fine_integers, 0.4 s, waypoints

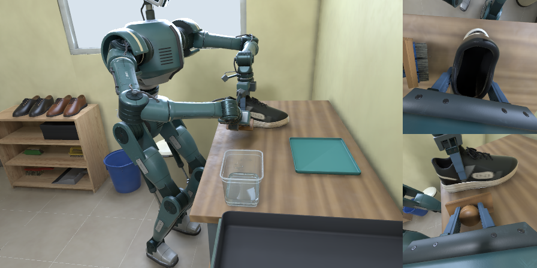R 441 -61 64, -16 81 -56, 98 18 -2, 37. L 409 88 74, 0 0 -100, -15 99 1, 70. Base. Camera 853 -1054 517, -46 78 -42, 87 48 -7
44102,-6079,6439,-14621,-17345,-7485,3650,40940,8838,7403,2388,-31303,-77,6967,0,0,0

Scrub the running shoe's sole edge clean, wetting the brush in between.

37418,-3727,6314,-14895,-17333,-7395,0,40360,9465,7388,907,-31362,-140,6064,-9,-3,-1
